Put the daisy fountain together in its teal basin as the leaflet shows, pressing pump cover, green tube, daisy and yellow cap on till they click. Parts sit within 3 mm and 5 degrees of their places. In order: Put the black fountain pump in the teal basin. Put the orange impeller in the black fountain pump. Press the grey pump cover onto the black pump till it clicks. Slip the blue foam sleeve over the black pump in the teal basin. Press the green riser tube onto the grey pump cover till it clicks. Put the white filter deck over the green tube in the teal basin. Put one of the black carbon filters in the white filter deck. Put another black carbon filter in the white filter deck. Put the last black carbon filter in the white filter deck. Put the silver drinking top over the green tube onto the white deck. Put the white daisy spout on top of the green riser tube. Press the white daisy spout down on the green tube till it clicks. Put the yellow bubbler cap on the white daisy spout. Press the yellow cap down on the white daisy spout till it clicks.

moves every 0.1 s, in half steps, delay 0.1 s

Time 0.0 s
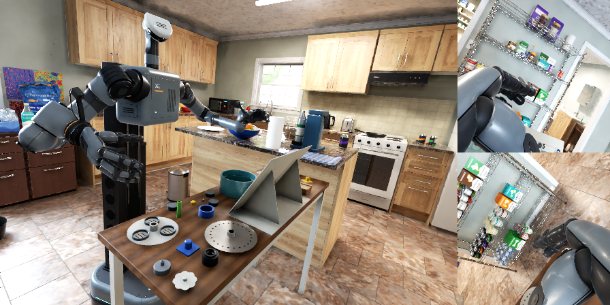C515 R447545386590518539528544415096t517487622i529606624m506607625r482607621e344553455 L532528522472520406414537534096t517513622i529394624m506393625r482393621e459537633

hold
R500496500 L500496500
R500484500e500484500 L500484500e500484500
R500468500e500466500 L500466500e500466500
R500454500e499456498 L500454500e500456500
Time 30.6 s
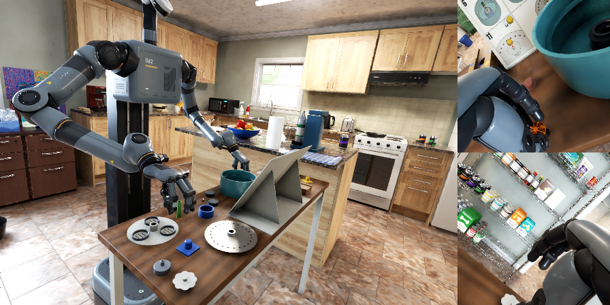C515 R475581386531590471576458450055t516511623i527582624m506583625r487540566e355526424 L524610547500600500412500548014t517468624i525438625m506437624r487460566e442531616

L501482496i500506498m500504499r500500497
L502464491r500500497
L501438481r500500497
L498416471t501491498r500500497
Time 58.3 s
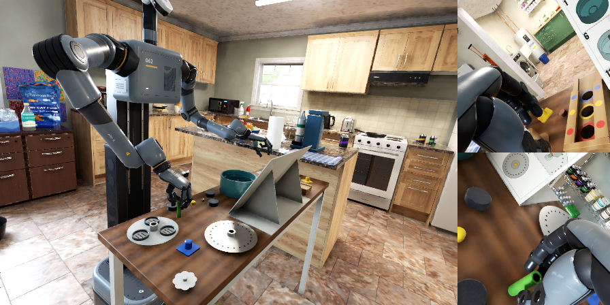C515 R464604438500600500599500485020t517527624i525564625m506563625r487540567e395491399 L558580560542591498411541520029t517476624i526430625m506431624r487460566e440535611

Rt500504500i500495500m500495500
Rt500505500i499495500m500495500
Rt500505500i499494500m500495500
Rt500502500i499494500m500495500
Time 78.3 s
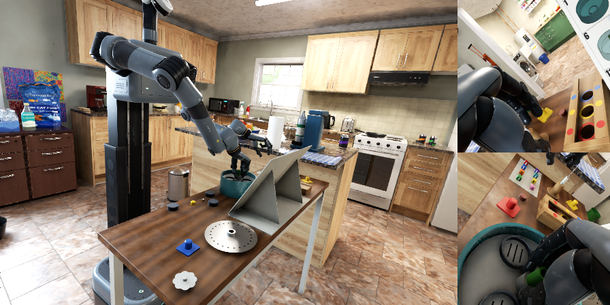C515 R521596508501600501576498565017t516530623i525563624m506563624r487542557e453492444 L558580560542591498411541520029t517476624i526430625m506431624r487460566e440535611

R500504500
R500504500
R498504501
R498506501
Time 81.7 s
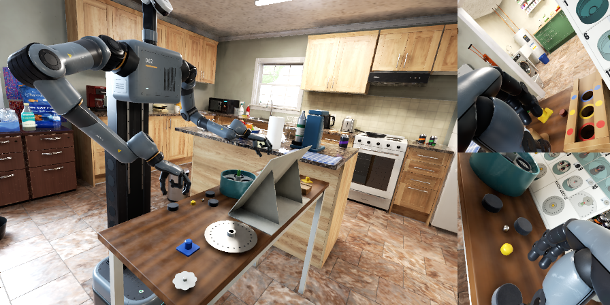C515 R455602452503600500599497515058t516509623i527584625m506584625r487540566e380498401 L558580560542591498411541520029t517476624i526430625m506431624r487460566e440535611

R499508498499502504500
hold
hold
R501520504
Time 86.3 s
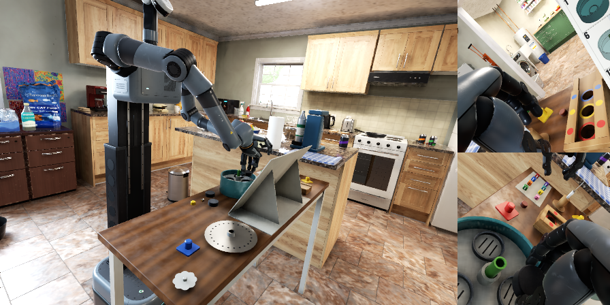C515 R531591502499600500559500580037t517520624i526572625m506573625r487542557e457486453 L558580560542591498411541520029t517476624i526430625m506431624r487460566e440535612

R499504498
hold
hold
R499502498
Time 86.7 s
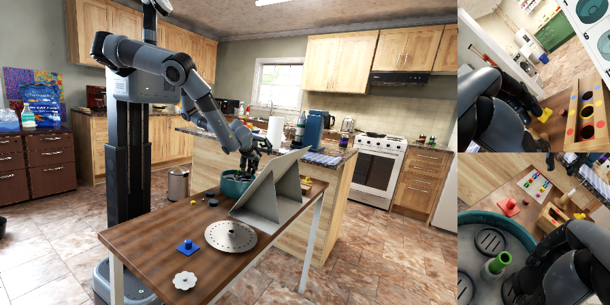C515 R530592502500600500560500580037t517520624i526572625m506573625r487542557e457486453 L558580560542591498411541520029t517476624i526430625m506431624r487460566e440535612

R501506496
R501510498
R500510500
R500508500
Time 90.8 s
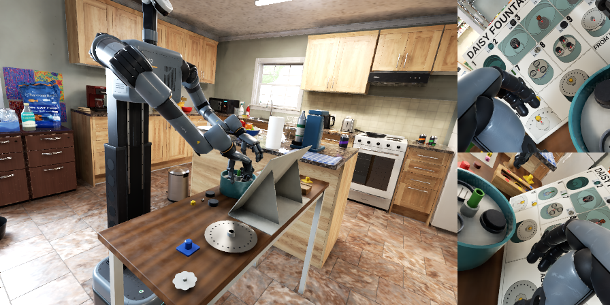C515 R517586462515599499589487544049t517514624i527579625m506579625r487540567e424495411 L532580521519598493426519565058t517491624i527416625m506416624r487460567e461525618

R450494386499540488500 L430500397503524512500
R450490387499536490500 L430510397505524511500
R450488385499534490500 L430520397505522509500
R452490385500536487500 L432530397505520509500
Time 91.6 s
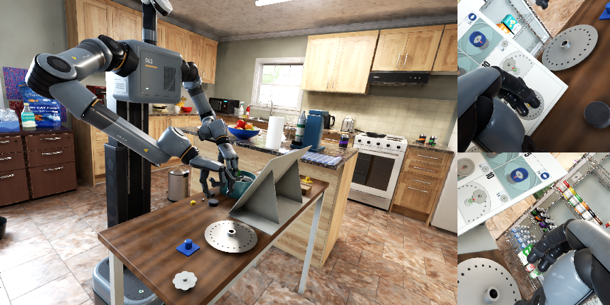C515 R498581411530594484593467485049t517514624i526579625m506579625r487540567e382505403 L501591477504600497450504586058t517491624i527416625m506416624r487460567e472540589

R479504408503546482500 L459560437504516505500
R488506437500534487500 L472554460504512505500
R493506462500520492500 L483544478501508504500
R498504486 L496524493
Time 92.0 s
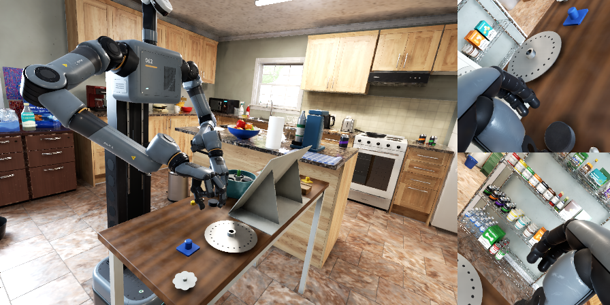C515 R495581395535591477583459462049t517514624i526579625m506579625r487540567e377511406 L494603467501600500458500591058t517491624i527416625m506416624r487460567e473543578

R499502498500504500500
L501500502500500500500
R498502501500500500500
R500500500
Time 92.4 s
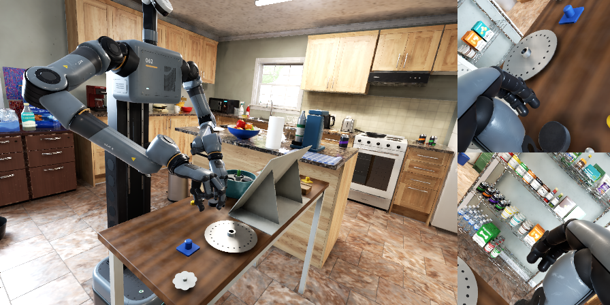C515 R495581395535591476582458461049t517514624i526579625m506579625r487540567e377511406 L494604467501600500459500591058t517491624i527416625m506416624r487460567e472543578

R500500500 L498502501
L499518502
L497536503501502502500
L499540502
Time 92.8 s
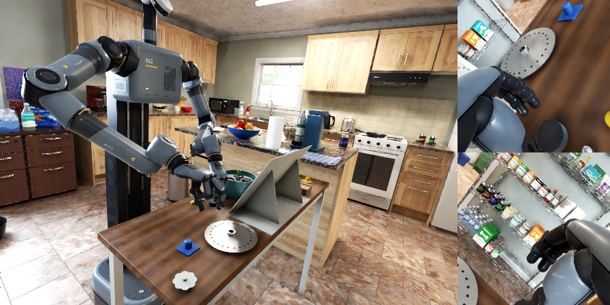C515 R495581395535591476582458461049t517514624i526579625m506579625r487540567e377511406 L493608467500600500459500591058t517491624i527416625m506416624r487460567e472544577

L500534500
L500520500
hold
hold
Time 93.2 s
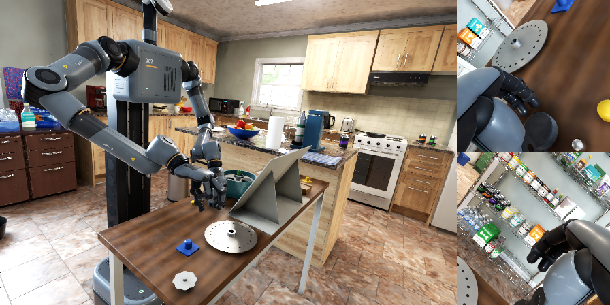C515 R495581395535591476582458461049t517514624i526579625m506579625r487540567e377511406 L493613467500600500460500591058t517491624i527416625m506416624r487460567e471545576

hold
Lt500495499i500504499m500505500
Lt500489499i499510499m500511500
Lt500488500i499512500m500512500
Lt500489500i499512500m500512500
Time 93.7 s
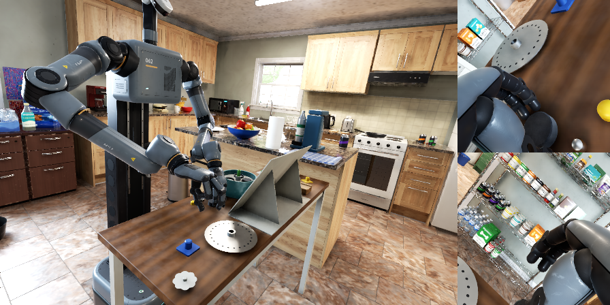C515 R495581395535591476582458461049t517514624i526579625m506579625r487540567e377511406 L493613467500600500460500591040t517482623i526425624m506425625r487460567e471545576

Lt500498500i499506500m500502500
Lt501496499i500500499m500501499
Lt502489498i500502499m500503498r500500497
Lt502484497i500505499m500506498
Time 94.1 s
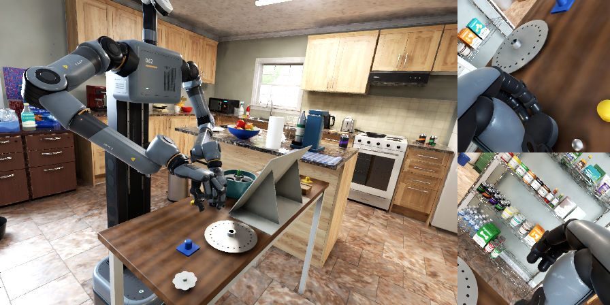C515 R495581395535591476582458461049t517514624i526579625m506579625r487540567e377511406 L493613467500600500460500591038t517481623i526426624m506427624r487460566e471545576

Lr500500497
Lt501485497i499509499m500509498r500500497
Lr500500497
Lr500500497
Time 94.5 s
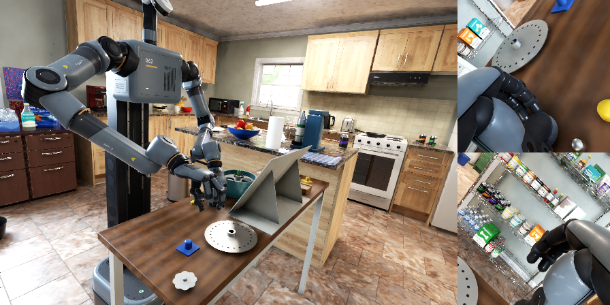C515 R495581395535591476582458461049t517514624i526579625m506579625r487540567e377511406 L493613467500600500460500591037t517480623i526427625m506427625r487460561e471545576

Lr500500497
L501490504
L504472507
L511450516500498500500r500499499
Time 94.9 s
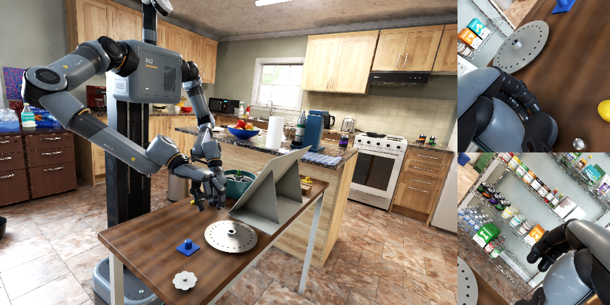C515 R495581395535591476582458461049t517514624i526579625m506579625r487540567e377511406 L494610468500600500459500591037t517480623i526427625m506428625r487460559e471544578

L519426528500496500500
L526414545500492500500e521474552
L536414560500488500500r500499499e520470561
L542418571500484500500e513468565
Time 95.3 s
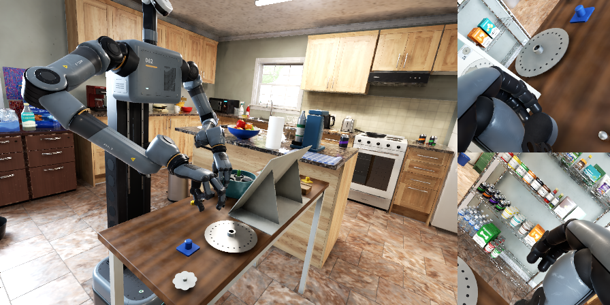C515 R495581395535591476582458461049t517514624i526579625m506579625r487540567e377511406 L500592477500600500454500589037t517480623i526427625m506428625r487459558e475539588

L544426579500482500500
L549436583500478500500r500499499
L553446589502476501500
L554468593502472499500
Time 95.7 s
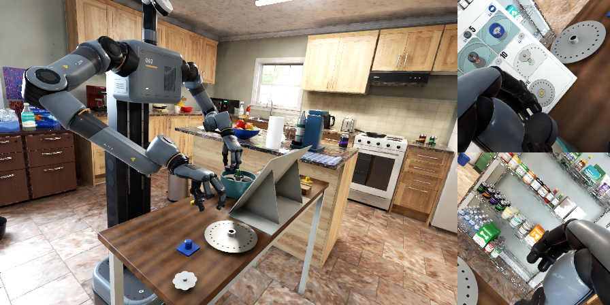C515 R495581395535591476582458461049t517514624i526579625m506579625r487540567e377511406 L510578496499600500440500580037t517480623i526427625m506428625r486458557e475531604

L557502594500466500500
L551526589500458500500
L541534577502450499500
L524536560502450499500e452522501
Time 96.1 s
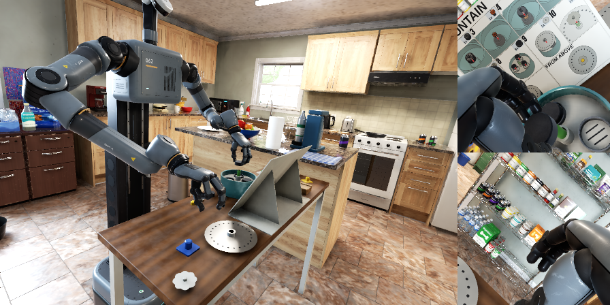C515 R495581395535591476582458461049t517514624i526579625m506579625r487540567e377511406 L522581515499600499418500557037t517480623i526427625m506428625r486458556e465529612

L503534532500454500500e457528488
L496536514499466498500
L495540504501484498500
L498534501502496499500
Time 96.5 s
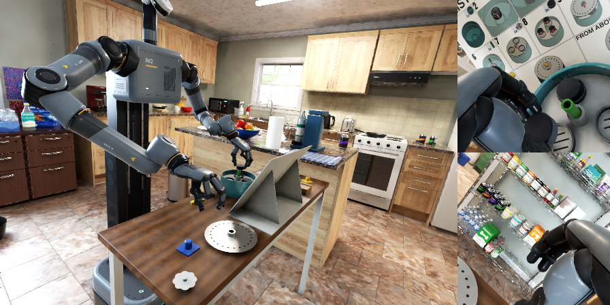C515 R495581395535591476582458461049t517514624i526579625m506579625r487540567e377511406 L522589519500600499407500536037t517480623i526427625m506428625r486458556e458534610

L500516500
hold
hold
hold
L499500498
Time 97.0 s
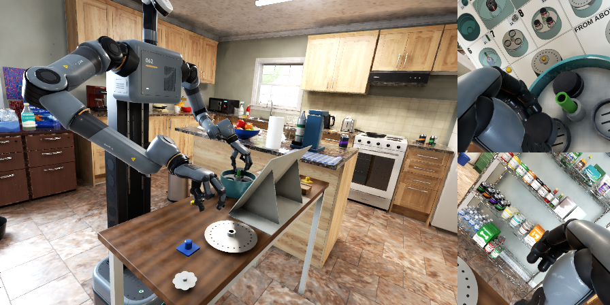C515 R495581395535591476582458461049t517514624i526579625m506579625r487540567e377511406 L522591519500600500407500536037t517480623i526427625m506428625r486458556e458535609

L499504498
L498506499
L498504499
L498506499
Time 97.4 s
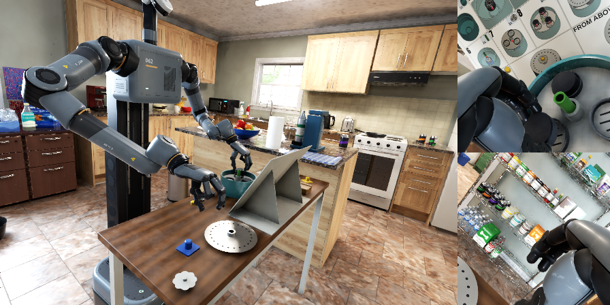C515 R495581395535591476582458461049t517514624i526579625m506579625r487540567e377511406 L521592519500600500407500536037t517480623i526427625m506428625r486458556e457535609

L499508498
L500510500
L500510500
L500510500
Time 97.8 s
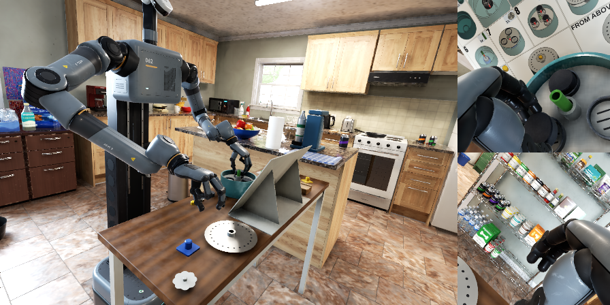C515 R495581395535591476582458461049t517514624i526579625m506579625r487540567e377511406 L521594519500600500407500536037t517480623i526427625m506428625r486458556e457536608

L500510500
L500510500
hold
L498504501
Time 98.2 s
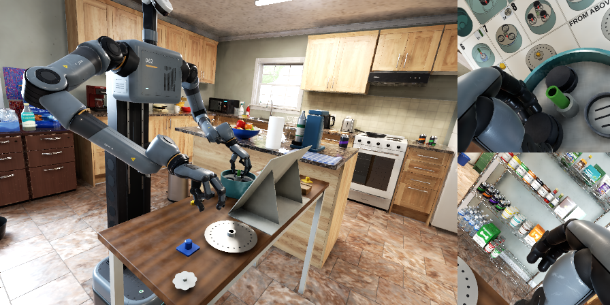C515 R495581395535591476582458461049t517514624i526579625m506579625r487540567e377511406 L521596519500600500407500536037t517480623i526427625m506428625r486458556e457536608

hold
L500502500
hold
L500500500
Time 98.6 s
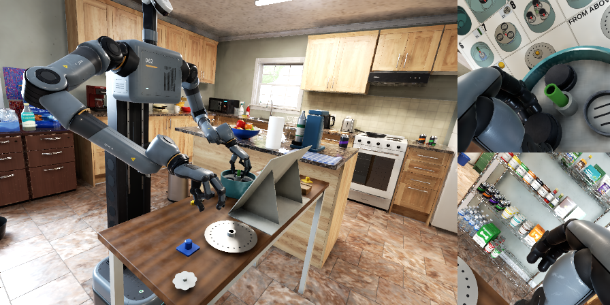C515 R495581395535591476582458461049t517514624i526579625m506579625r487540567e377511406 L521597519500600500407500536037t517480623i526427625m506428625r486458556e457536607

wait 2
Lt500492499i500504499m500504499
Lt500499500i500501500m500501500
Lt500501500i500499500m500499500
Lt500501500i500498500m500498500
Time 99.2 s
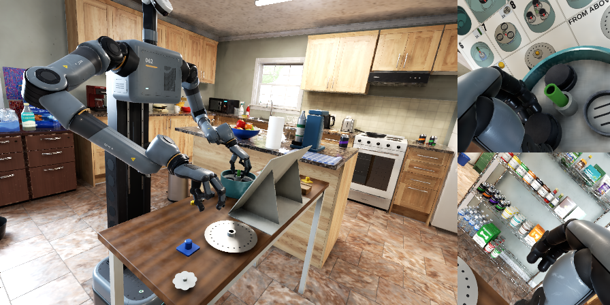C515 R495581395535591476582458461049t517514624i526579625m506579625r487540567e377511406 L521597519500600500407500536039t516482623i526426625m506427625r486458556e456536608

Lt500501500i500497500m500498500
Lt500502500i500497500m500497500
Lt500508500i501492500m500491500r500501504
Lr500502506
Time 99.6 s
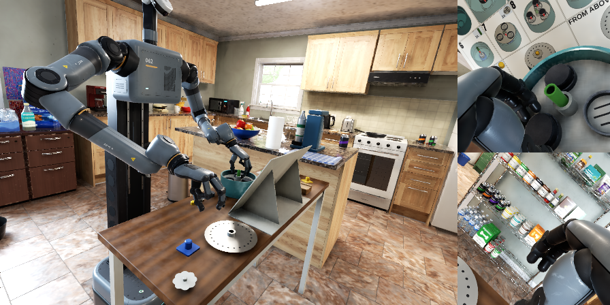C515 R495581395535591476582458461049t517514624i526579625m506579625r487540567e377511406 L521597519500600500407500536047t516485624i526421625m506422625r487458557e456536608

Lr500502507
Lr500501505
Lr500500504
hold
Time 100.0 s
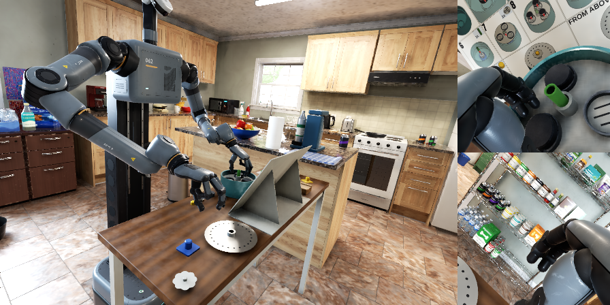C515 R495581395535591476582458461049t517514624i526579625m506579625r487540567e377511406 L521597519500600500407500536057t516490623i527417625m506416625r487460565e456536608

Lt501500500
L500498500r500500501
L500496500
L500492500
L498480494
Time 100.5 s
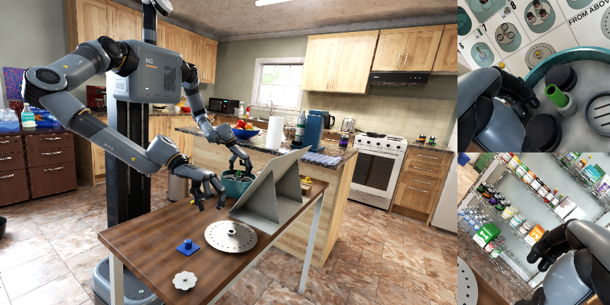C515 R495581395535591476582458461049t517514624i526579625m506579625r487540567e377511406 L521596519500600500407500536057t517490623i527417625m506416625r487460567e457536608

L496464485
L488448466496506495500
L475438443487512485500e500504494
L464446427480520475500e488506495
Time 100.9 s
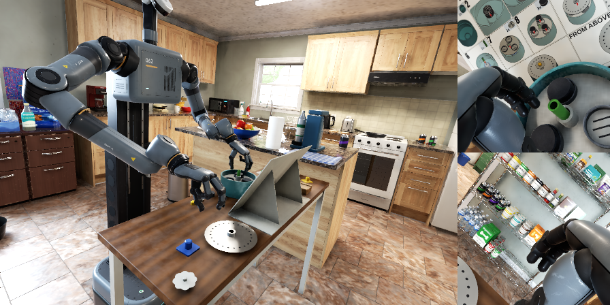C515 R495581395535591476582458461049t517514624i526579625m506579625r487540567e377511406 L519587513503600497408504539058t517490623i527416625m506416625r487460567e457537607

L456468419475528466500e472510496
L446486424478536469500
L439498434487544479500
L437508450499542490500
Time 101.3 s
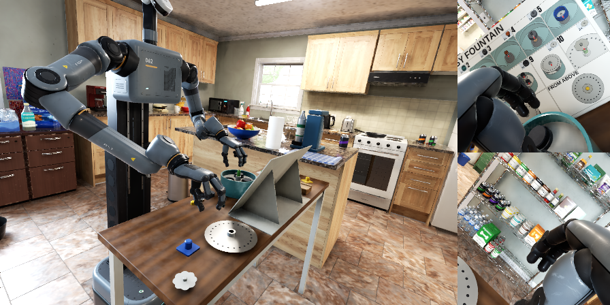C515 R495581395535591476582458461049t517514624i526579625m506579625r487540567e377511406 L509580496522595478423530556058t517490623i527416625m506416625r487460567e454538606

L437520469512534505500
L441538482520530513500
L450556487523526516500e552492487
L462570490524524518500
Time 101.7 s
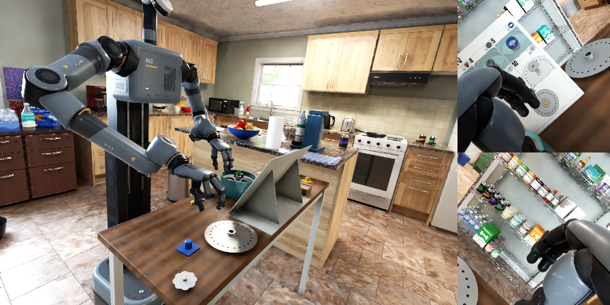C515 R495581395535591476582458461049t517514624i526579625m506579625r487540567e377511406 L496586490513598484439521576058t517490623i527416625m506416625r487460567e462537604

L471572492522524517500
L477562492517520514500
L484546494514514511500
L491526498508508506500
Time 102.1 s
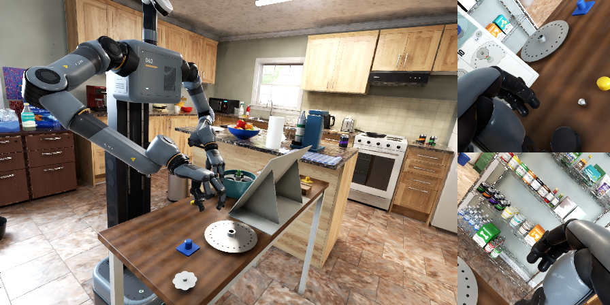C515 R495581395535591476582458461049t517514624i526579625m506579625r487540567e377511406 L489601488501600498451503587058t517490623i527416625m506416625r487460567e470537599

hold
L498500501
hold
hold
L500522500500502500500
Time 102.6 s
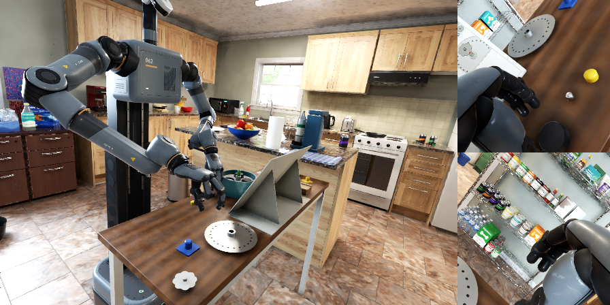C515 R495581395535591476582458461049t517514624i526579625m506579625r487540567e377511406 L488603488500600500453500588058t517490623i527416625m506416625r487460567e470537598

L498542501
L499544502
L501536502
L500522500
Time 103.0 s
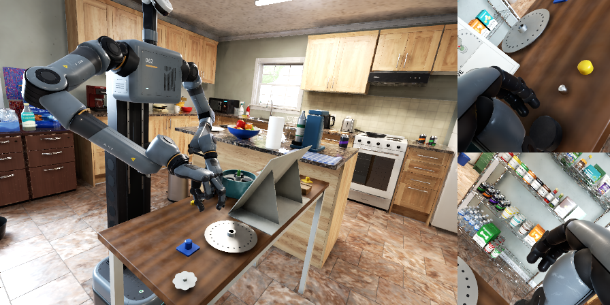C515 R495581395535591476582458461049t517514624i526579625m506579625r487540567e377511406 L488611489499600500454500589058t517490623i527416625m506416625r487460567e468539596

hold
hold
hold
Lt500494500i500505500m500506500
Lt500488500i499511500m500511500
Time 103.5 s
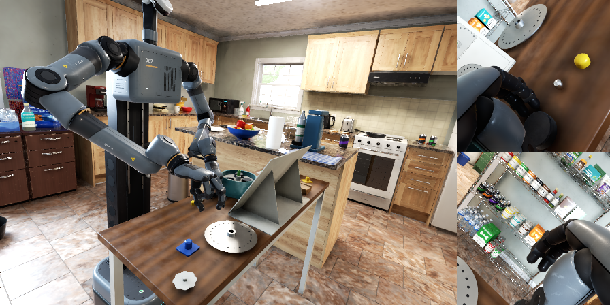C515 R495581395535591476582458461049t517514624i526579625m506579625r487540567e377511406 L488613489500600500454500589055t517489623i527418625m506418625r487460567e468539596

Lt500488500i499512500m500512500
Lt500489500i499512500m500512500
Lt500501500i500501500m500501500
Lt500495499i500502499m500502498r500500499
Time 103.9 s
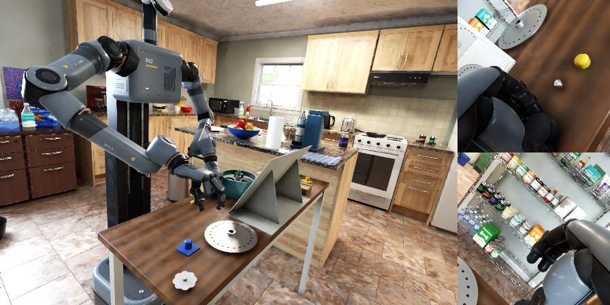C515 R495581395535591476582458461049t517514624i526579625m506579625r487540567e377511406 L488613488500600500454500589039t517483624i526427625m506428626r487460567e468539596

Lt501487497i500504498m500504497r500500497
Lt501483497i499507499m500506498
R500500500 Lt501485497r500500497
Lt501485497i499510498m500509498r500500497
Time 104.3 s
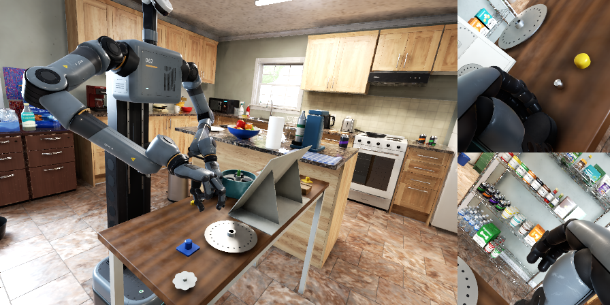C515 R495581395535591476582458461049t517514624i526579625m506579625r487540567e377511406 L488613489500600500454500589037t517480623i526426625m506427625r487460564e468539596

Lr500500497
Lr500500497
hold
L500492500i499508499m500507498r500499497
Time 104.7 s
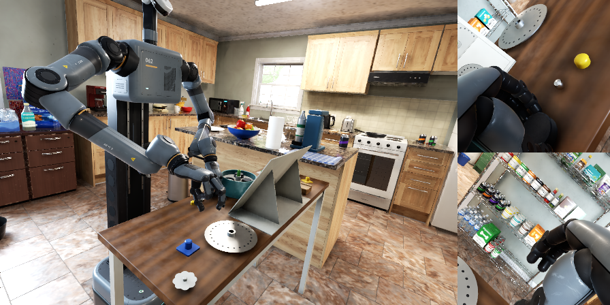C515 R495581395535591476582458461049t517514624i526579625m506579625r487540567e377511406 L488613489500600500454500589037t517481623i526428625m506428625r487460560e468539596

L500476500
L500452500e518486511
L500424500t502484497r500499499e526480517
L500402500e526476519
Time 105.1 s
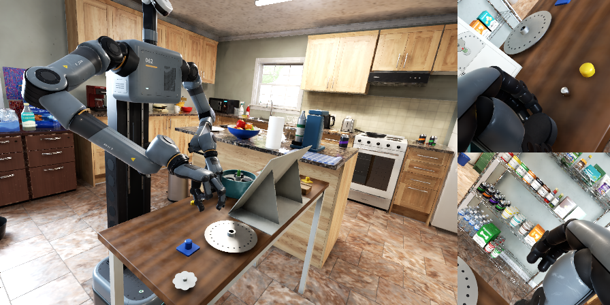C515 R495581395535591476582458461049t517514624i526579625m506579625r487540567e377511406 L488602489500600500454500589037t517481623i526427625m506428625r487458558e471536599

L502388501e530474516
L508396506500498500500e529474514
L516422512e525474515
L531454522502496499500
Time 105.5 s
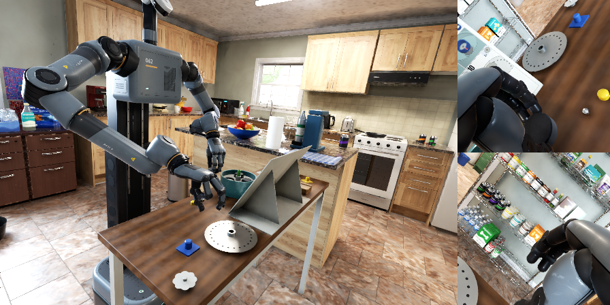C515 R495581395535591476582458461049t517514624i526579625m506579625r487540567e377511406 L490581490500600499453500588037t517481623i526427625m506428625r487458557e477531602

L552480535502492499500
L565494544500490500500
L568500547500490500500
L558516541500490500500
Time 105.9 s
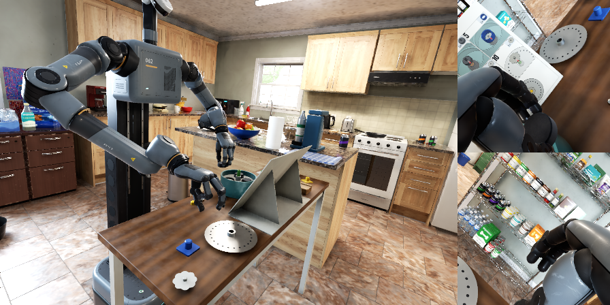C515 R495581395535591476582458461049t517514624i526579625m506579625r487540567e377511406 L503579499500600500447500585037t517481623i526427625m506428625r487458557e479524609

L539542526499492498500
L523556514
L507552504
L501536502
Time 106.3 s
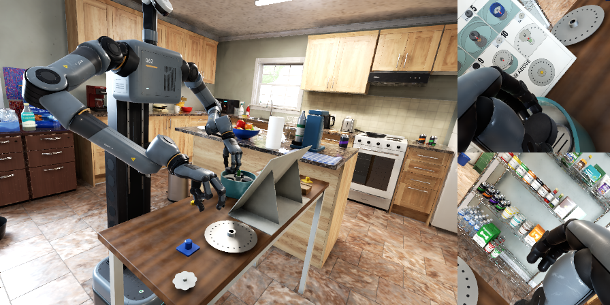C515 R495581395535591476582458461049t517514624i526579625m506579625r487540567e377511406 L509589502500600500444500583037t517481623i526427625m506428625r487458557e476525610

hold
L500502500
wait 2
L500502500
L502506499501500502500
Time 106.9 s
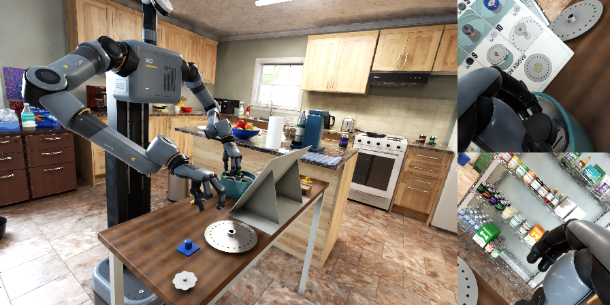C515 R495581395535591476582458461049t517514624i526579625m506579625r487540567e377511406 L509591502501600500444501583037t517481623i526427625m506428625r487458557e476526609

L502510499
L500508500
L500508500
L500510500
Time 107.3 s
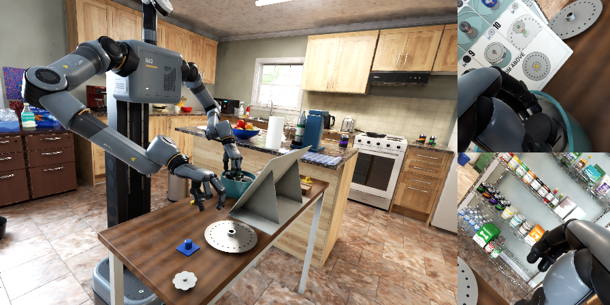C515 R495581395535591476582458461049t517514624i526579625m506579625r487540567e377511406 L509593502500600500444500583037t517481623i526427625m506428625r487458557e476526609

L500510500
L498510501t500484497r500499499
L498510501
L500508500
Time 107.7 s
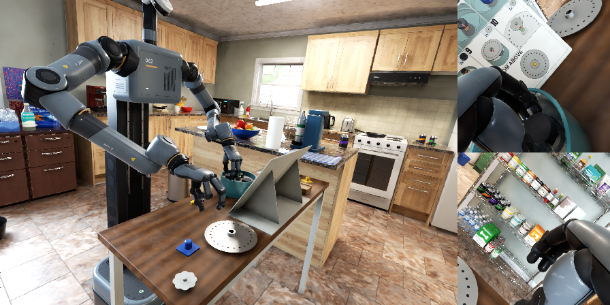C515 R495581395535591476582458461049t517514624i526579625m506579625r487540567e377511406 L509595502500600500444500583037t517481623i526427625m506428625r486457557e475527608

L500508500
hold
L500504500
hold
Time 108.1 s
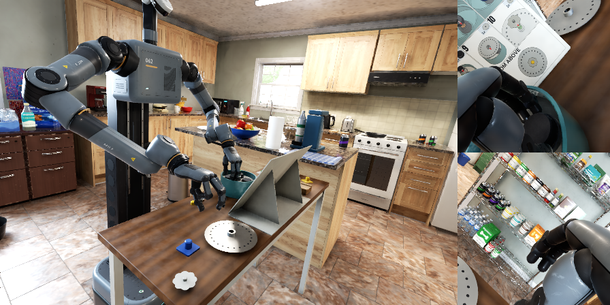C515 R495581395535591476582458461049t517514624i526579625m506579625r487540567e377511406 L509597502500600500444500583037t516481623i526428625m506428625r486457556e475528608

L500502500
hold
hold
Rt500503500i500497500m500496500 Lt501488498i500506499m500505499
Ri500498500m500498500 Lt500496500i500502500m500502500
